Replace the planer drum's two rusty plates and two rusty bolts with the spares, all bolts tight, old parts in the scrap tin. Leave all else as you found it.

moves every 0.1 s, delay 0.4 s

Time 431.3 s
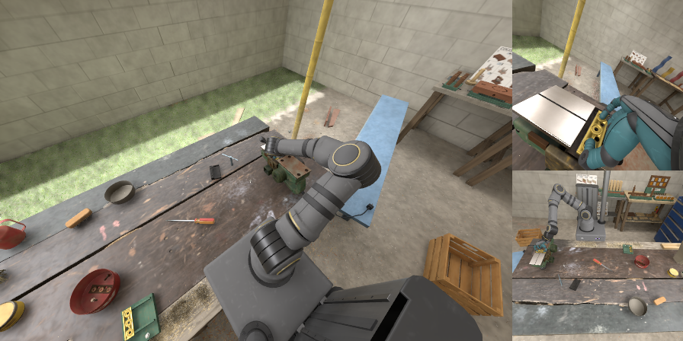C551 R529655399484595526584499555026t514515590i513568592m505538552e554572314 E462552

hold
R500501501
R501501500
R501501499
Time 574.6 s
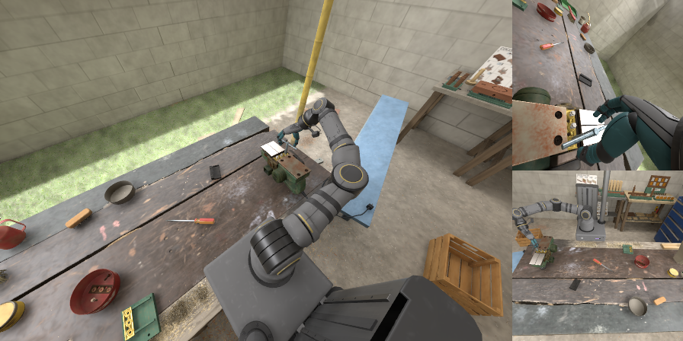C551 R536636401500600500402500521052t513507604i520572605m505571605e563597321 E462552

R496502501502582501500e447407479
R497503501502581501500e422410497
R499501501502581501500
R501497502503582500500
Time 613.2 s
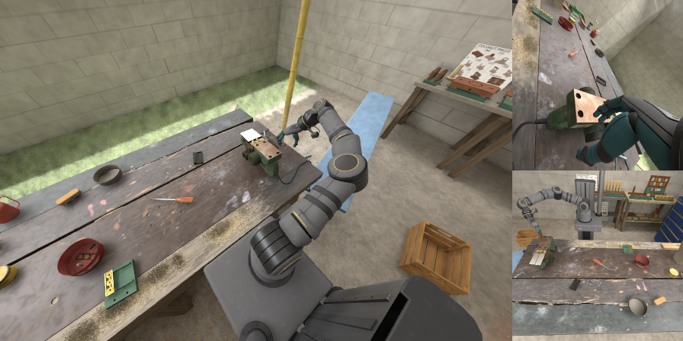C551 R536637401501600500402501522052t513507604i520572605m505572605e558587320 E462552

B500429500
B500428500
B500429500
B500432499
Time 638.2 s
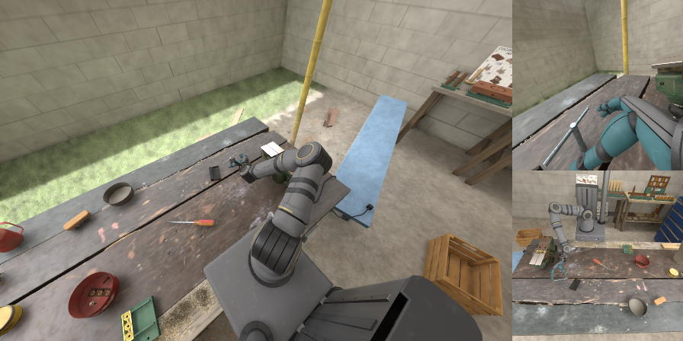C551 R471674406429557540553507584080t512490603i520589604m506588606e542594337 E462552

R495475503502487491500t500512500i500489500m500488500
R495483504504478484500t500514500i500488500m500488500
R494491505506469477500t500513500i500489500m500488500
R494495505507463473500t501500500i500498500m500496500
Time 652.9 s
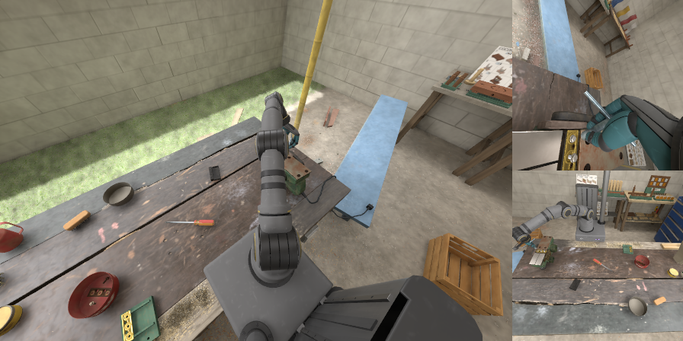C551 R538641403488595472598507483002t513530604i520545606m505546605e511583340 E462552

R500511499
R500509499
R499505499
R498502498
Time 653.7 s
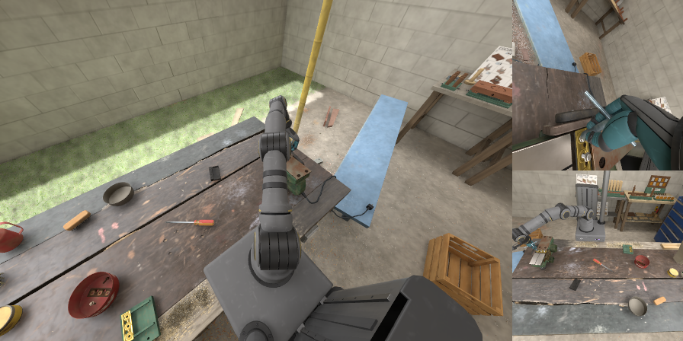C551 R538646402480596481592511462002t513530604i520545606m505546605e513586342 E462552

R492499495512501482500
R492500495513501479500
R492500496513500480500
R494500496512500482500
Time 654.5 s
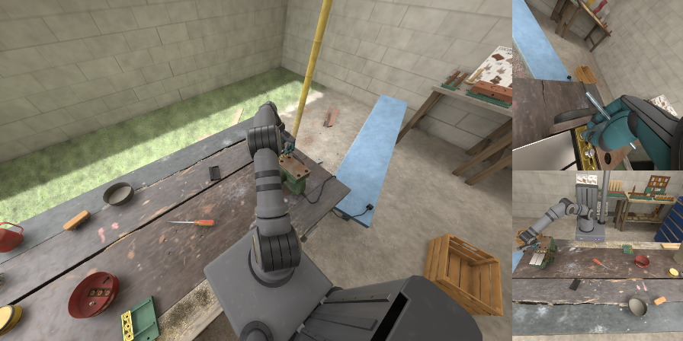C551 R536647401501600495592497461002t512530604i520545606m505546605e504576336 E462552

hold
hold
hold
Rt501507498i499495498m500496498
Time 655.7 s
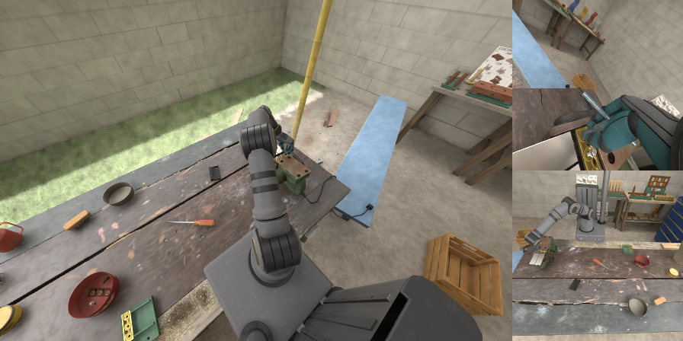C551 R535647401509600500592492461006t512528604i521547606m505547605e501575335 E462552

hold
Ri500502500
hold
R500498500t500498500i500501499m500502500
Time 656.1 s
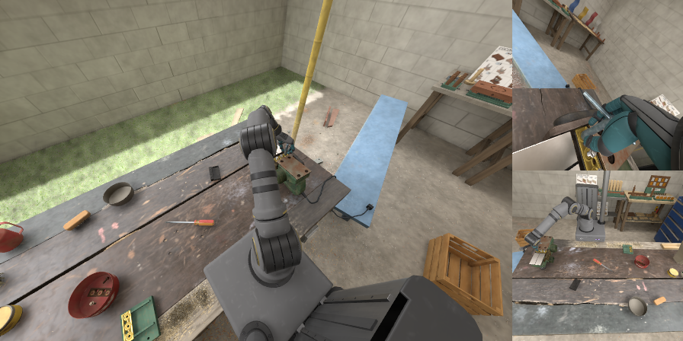C551 R535647401509600500592492461021t512522604i520555606m505556605e501575335 E462552

R501488501500500503500t500493501i500507500m500507500
R501478502500500505500t500487500i500513500m500513500
R502470502500500507500
R502470502500500507500
R501477502500500506500
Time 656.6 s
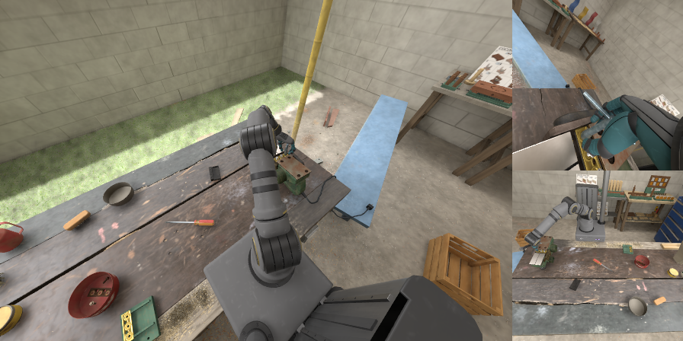C551 R535647401509600500592492461028t512519604i520559605m505560605e501575335 E462552

R501487501
hold
hold
hold
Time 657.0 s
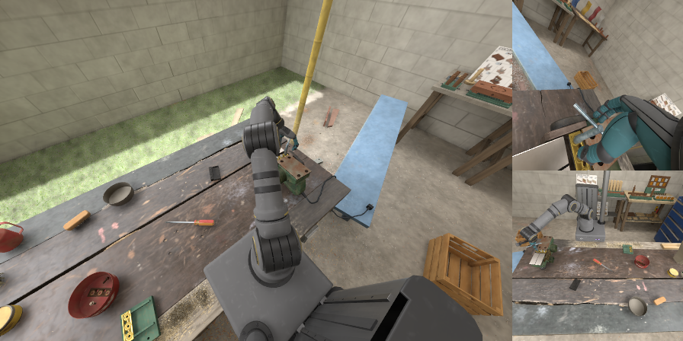C551 R536639401502600501592498461051t512507604i520572606m505572605e503572333 E462552

hold
hold
hold
hold
R500499500500478500500e501481485
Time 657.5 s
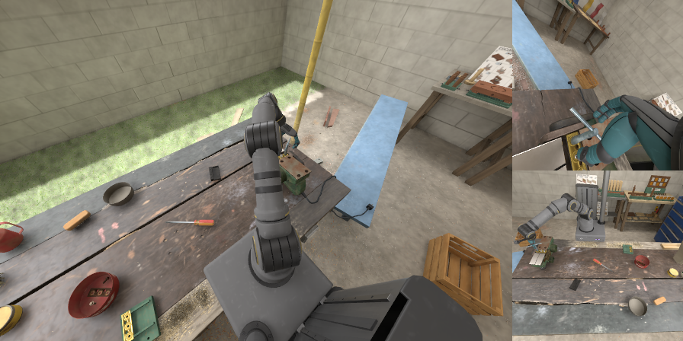C551 R536637401500600500592500461053t512507604i520572606m505572605e504571333 E462552

R499498500500456500500
R498496499500436500500
R496493499500427500500
R496491498500424499500
R496490498500424499500
R497491498501429500500
R497491498501434500500
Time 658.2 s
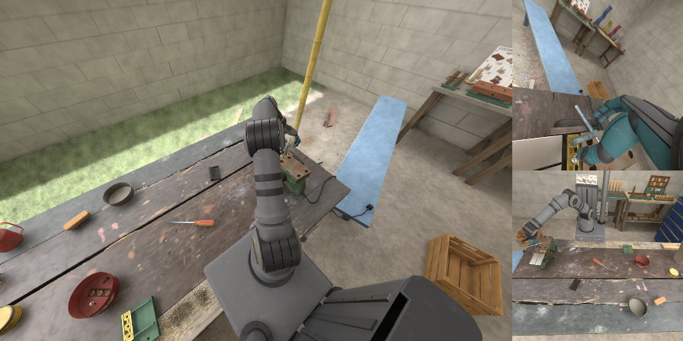C551 R536636402499600500600501493053t512507604i520572606m505572605e505564326 E462552

R499492498501438500500
R500492499501442500500
R502493500501444500500
R502495500502442500500e554507492
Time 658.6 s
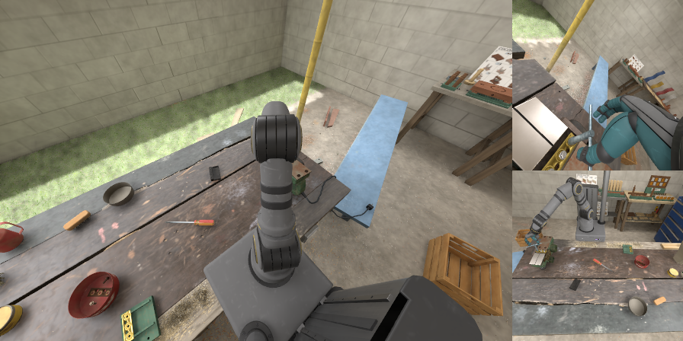C551 R535634401499600499576501565053t512507604i520572606m505572605e510552312 E462552

R501496501502437501500
R501497501503443502500
R501500502503460503500
R501505502
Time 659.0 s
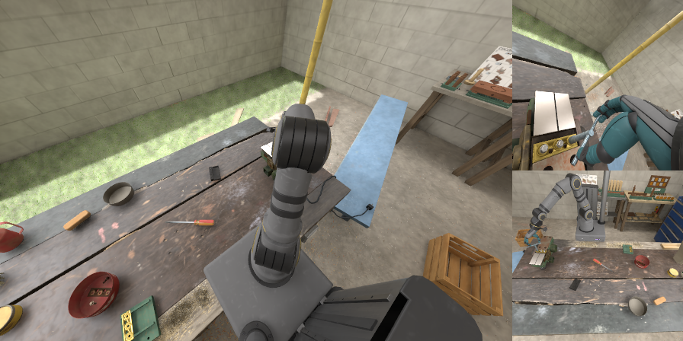C551 R534633400500600498522502597053t512507604i520572606m505572605e520550306 E462552

R500513501
R500514501500507501500
R499512501500526500500
R499507502499543500500
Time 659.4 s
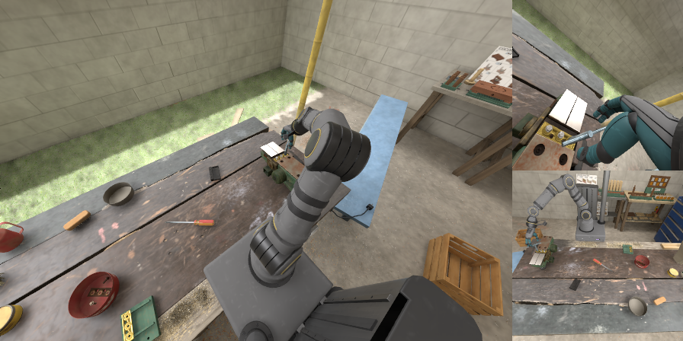C551 R534633400502600499465501594053t512507604i520572606m505572605e536554306 E462552

R498502502500552500500
R499498502501553500500
R500496503502551500500
R500495503502551500500
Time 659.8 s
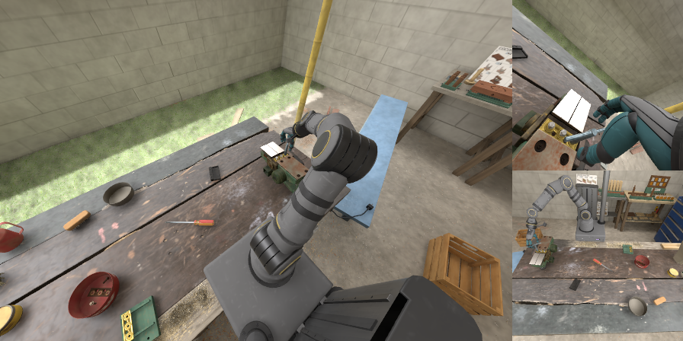C551 R535637400500600500465500594053t512507604i520572606m505572605e538555307 E462552

R500496503502556499500
R501495504501562499500
R503495504501570498500e455518526
R504495504501576497500e461528535
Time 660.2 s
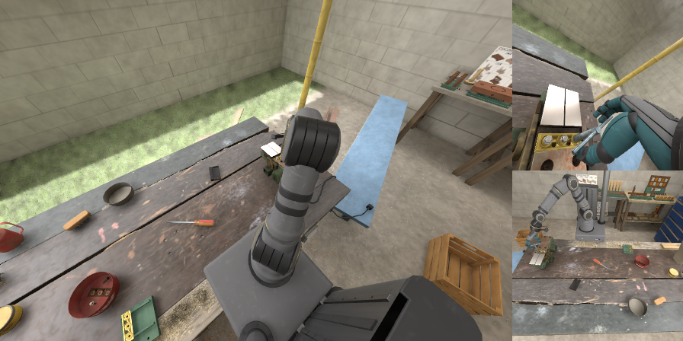C551 R535638400500600498517502598053t512507604i520572606m505572605e521551308 E462552

R504496503501581497500e468538543
R503497502500584497500e477548551
R501498500500585497500
R500500499499583498500
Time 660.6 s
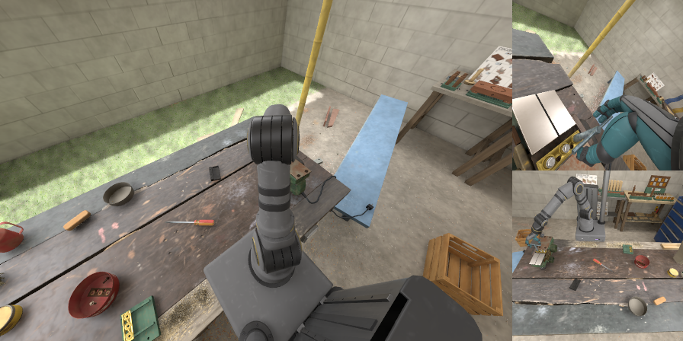C551 R535638401497600498570503571053t512507604i520572606m505572605e506553313 E462552

R498502498499565499500
R498502498499539500500
R498500499499499500500
R498498500499463500500
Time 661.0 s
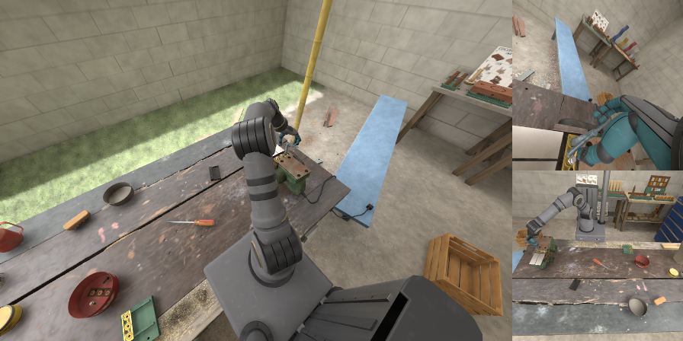C551 R537636402499600501600501495053t512507604i520572606m505572605e499565326 E462552

R497494500499436500500
R497492499500423500500
R496491499500416500500
R495490498500414500500
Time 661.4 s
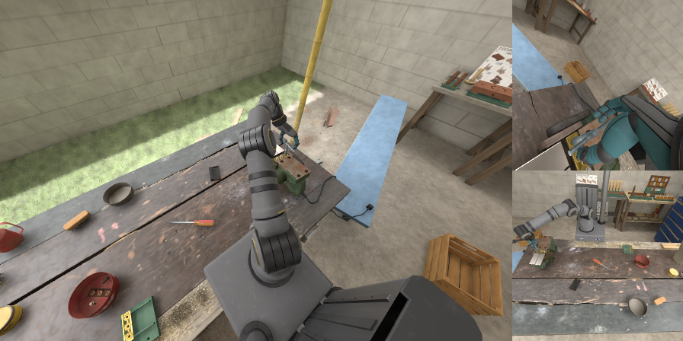C551 R536637401500600501584500446053t512507604i520572606m505572605e500577336 E462552

R495490498500419499500
R495491497501426499500
R497492498501433500500
R499493498501438500500
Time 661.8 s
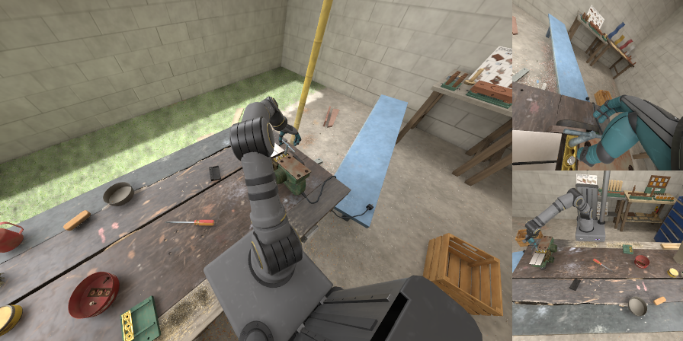C551 R536635402499600500599501512053t512507604i520572606m505572605e498562323 E462552

R501494499502442500500
R502495499502444499500
R502496500502442500500
R501496500502437500500
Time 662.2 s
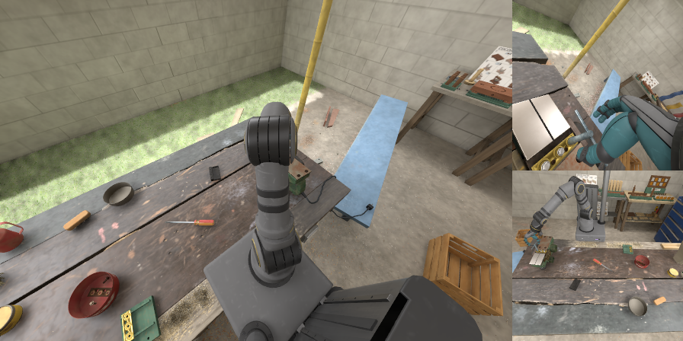C551 R534633401499600498560502580053t512507604i520572606m505572605e508551310 E462552

R501496501502430502500e555520511
R501496501502423503500e557531520
R502496501502418503500
R503496500502416503500
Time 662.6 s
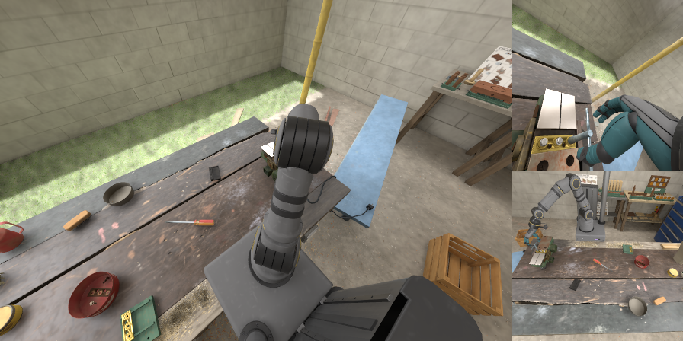C551 R535632400501600497504502600053t512507604i520572606m505572605e521550306 E462552

R504500499501426503500
R504505498500449502500
R503512498
R501516498
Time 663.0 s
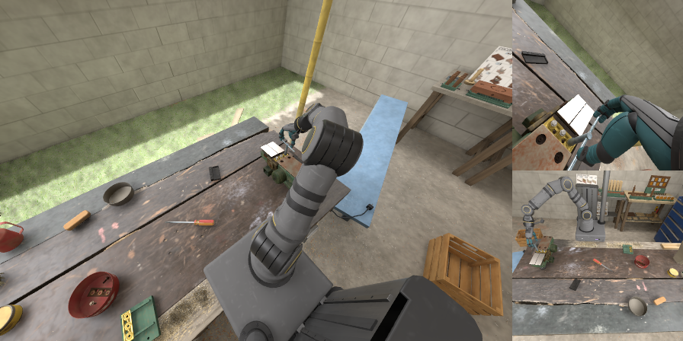C551 R534632400502600498435502576053t512507604i520572606m505572605e536557312 E462552

R500516499
hold
hold
hold
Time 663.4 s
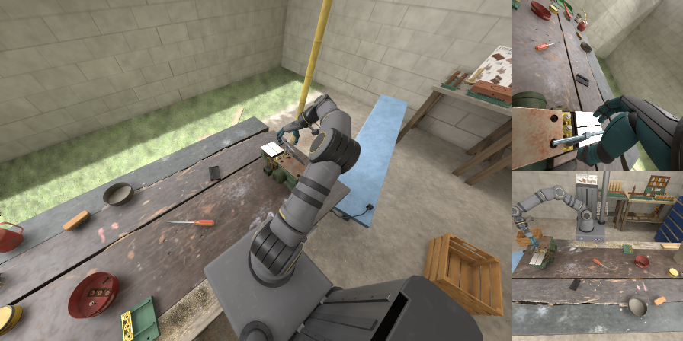C551 R535632399500600500402500522053t512507604i520572606m505572605e544570322 E462552

hold
hold
hold
R499500501
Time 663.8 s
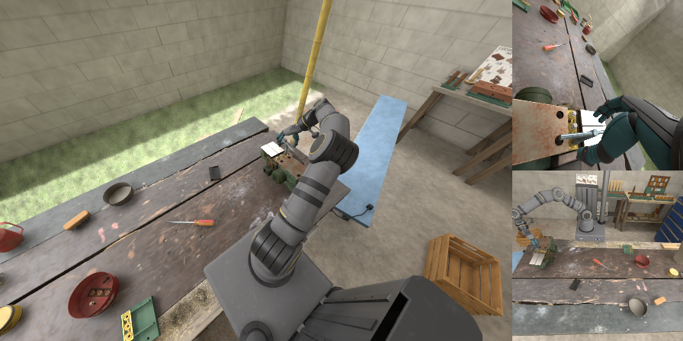C551 R535636399500600500402500519053t512507604i520572606m505572605e545572323 E462552

hold
hold
R499500500
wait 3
R498499501500524500500
R497499501500549500500
R497499501500571500500
R498500500500580500500
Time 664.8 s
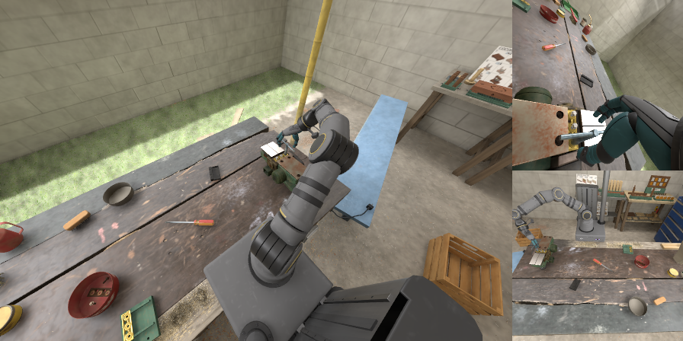C551 R535637399500600500402500519053t512507604i520572606m505572605e545572323 E462552

R500501500500581500500
R501501501500578500500
R501500501501571499500
R500498502502563499500
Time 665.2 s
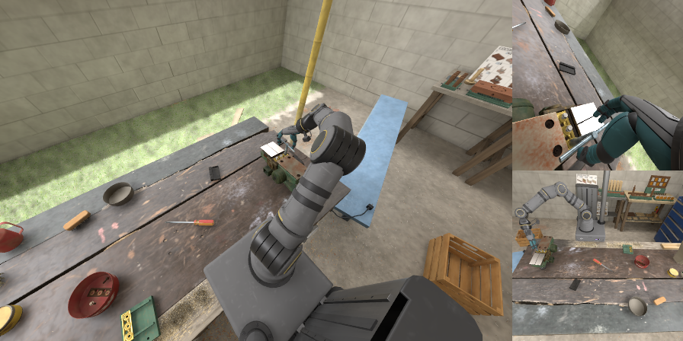C551 R534637400500600499421500561053t512507604i520572606m505572605e542564317 E462552

R499497503503556499500
R499496503503552500500
R500496504502553500500
R501496504501556499500
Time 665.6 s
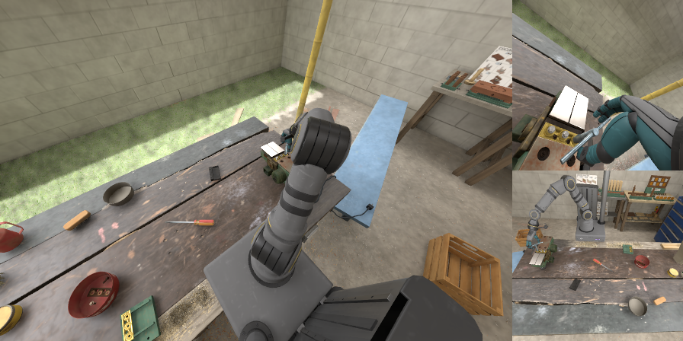C551 R535638400500600497488503599053t512507604i520572606m505572605e528553309 E462552

R502496504501561498500
R502495504501569497500
R502495503501576496500
R502495503500582496500
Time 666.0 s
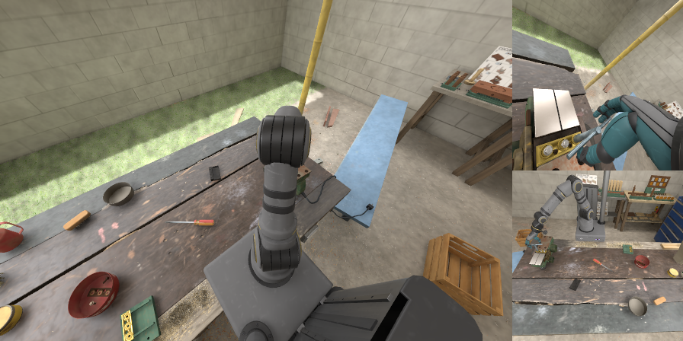C551 R534638400498600498542503591053t512507604i520572606m505572605e512551310 E462552

R501497502500585497500
R500499501500586498500
R499501499499578499500
R498502498498556499500
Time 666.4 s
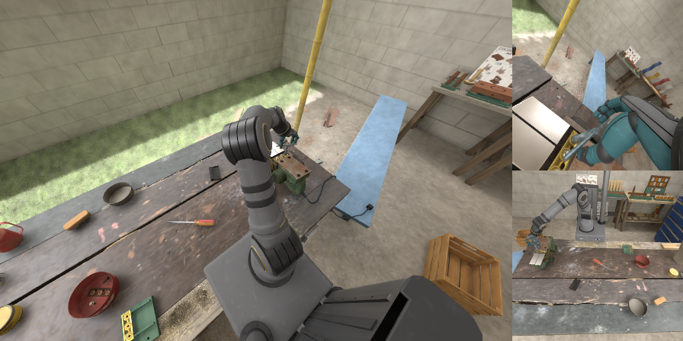C551 R536637401497600499591503541053t512507604i520572606m505572605e496558317 E462552

R498502498498525500500
R498500499499484500500
R498497500500451500500
R497493500500429499500
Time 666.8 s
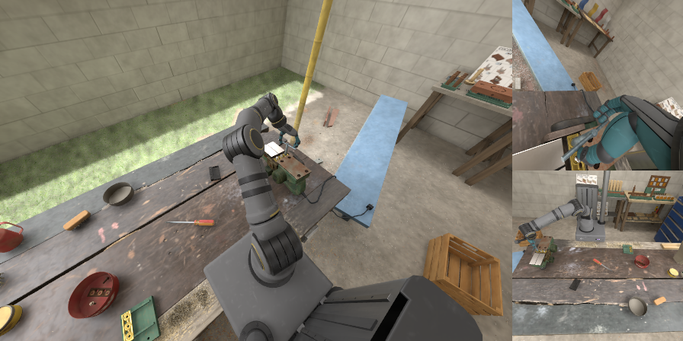C551 R536636402499600502591501458053t512507604i520572606m505572605e492575332 E462552

R496491499500419499500
R496490498499415499500
R495491498499415499500
R495492497500420499500
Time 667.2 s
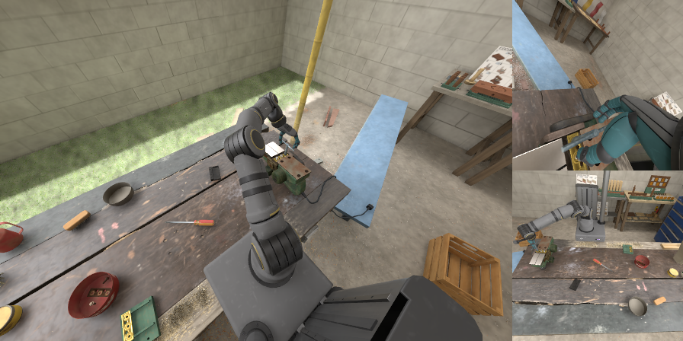C551 R536636402499600501595501469053t512507604i520572606m505572605e492577334 E462552

R495492497501425500500
R497492498502432500500
R499492499502437499500
R501492500502441499500
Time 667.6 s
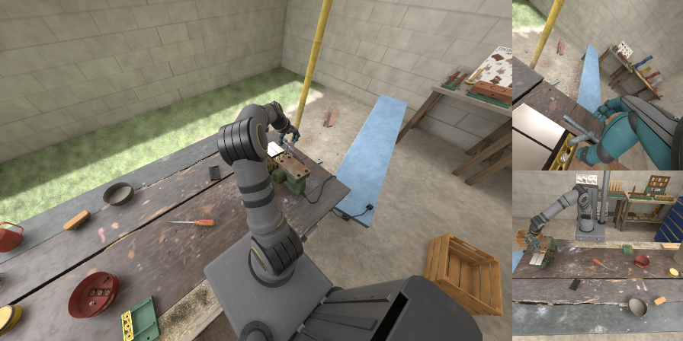C551 R535634401499600499586502552053t512507604i520572606m505572605e493559318 E462552

R501494499502441499500
R501495500502437500500
R501496500503432501500
R501496501502425502500
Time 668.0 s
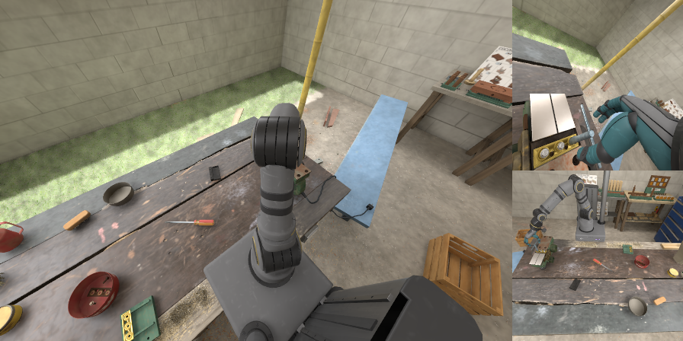C551 R534633400499600498531502595053t512507604i520572606m505572605e510550308 E462552

R501496501502419503500
R502497500501415503500
R503499499501420503500
R504504498501441502500
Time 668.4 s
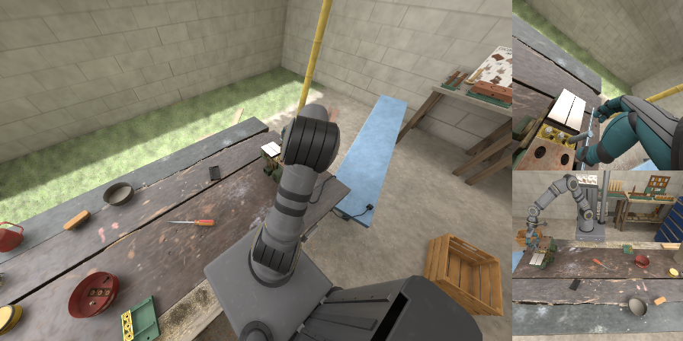C551 R534632400502600498467503595053t512507604i520572606m505572605e523551308 E462552

R503510498
R501515499500485501500
R500517499499500501500
R499513501500525500500
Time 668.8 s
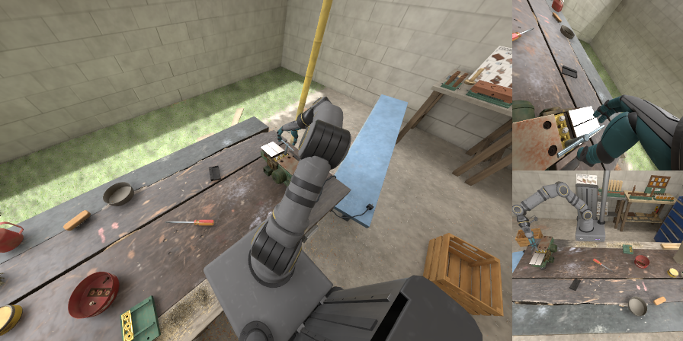C551 R534631400501600500408501538053t512507604i520572606m505572605e535562319 E462552

R498508501500551500500
R498502501500571500500
R498500500500580500500
R499500500500581500500
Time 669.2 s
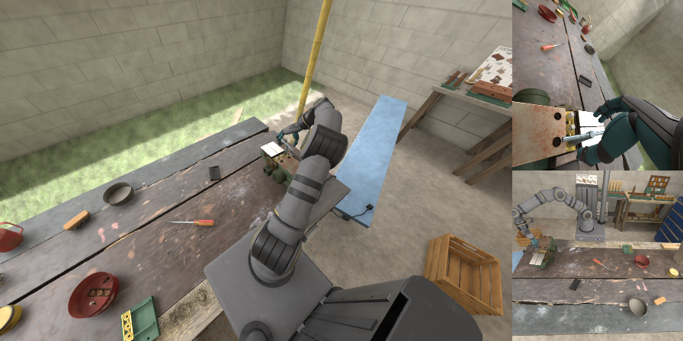C551 R535636399500600500402500521053t512507604i520572606m505572605e539569325 E462552

R500500500500579500500
R500499501501572500500
R500498502502563500500
R499497504502556500500
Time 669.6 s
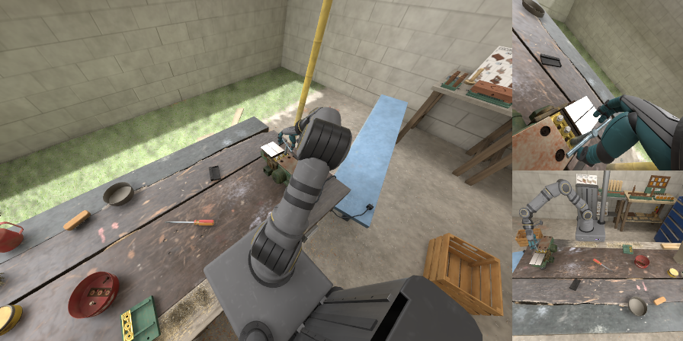C551 R534637400500600499437501578053t512507604i520572606m505572605e533558316 E462552

R499498504502554500500
R500498504502555499500
R500496504501557498500
R501494504501563497500
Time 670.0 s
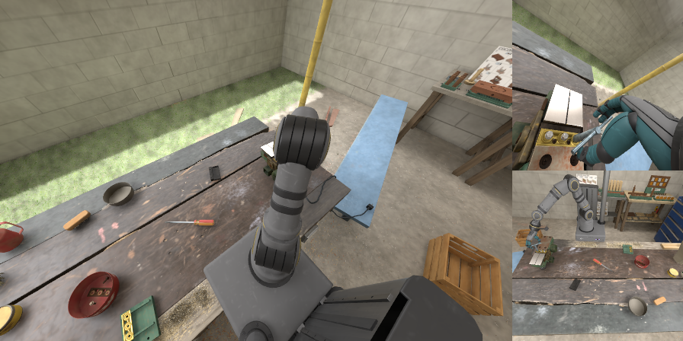C551 R535638400500600498506502600053t512507604i520572606m505572605e520551309 E462552

R502493504501571497500
R502494504501578497500
R501495503501583497500
R500497502500585497500
